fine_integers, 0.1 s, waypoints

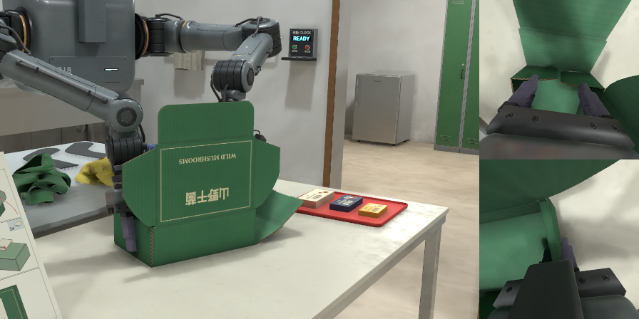R 507 -118 28, 26 -2 -97, -9 -100 0, 14. L 515 138 91, 0 0 -100, 99 -14 0, 79. Base. Camera 1584 -776 465, -74 65 -19, 65 76 3
50749,-11769,2758,31014,-1353,4089,1379,51491,13822,9137,23737,20532,24,7921,0,0,0

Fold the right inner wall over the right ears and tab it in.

50618,-11920,958,30983,-1452,4030,1095,51320,13803,8467,23714,20559,-4,7956,19,-31,-8
